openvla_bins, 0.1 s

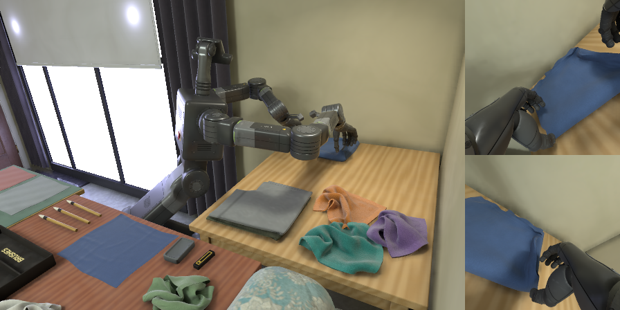R 485 -40 1422, 14 88 45, 70 -41 59, 56, tips 15 11 124, 21 82 125, 4 83 125, -13 83 121, -28 85 109. L 309 -72 1556, 15 87 47, -65 45 -61, 57, tips 15 -11 125, 21 -83 126, 4 -83 125, -12 -84 122, -27 -86 109. Base. Camera 1413, -7 -92 -40

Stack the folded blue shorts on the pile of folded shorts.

128 136 132 128 126 127 154 128 128 128 128 128 128 128 128 128 128 128 128 128 128 128 128 133 131 126 128 129 153 128 128 128 128 128 128 128 128 128 128 128 128 128 128 128 128 128 128
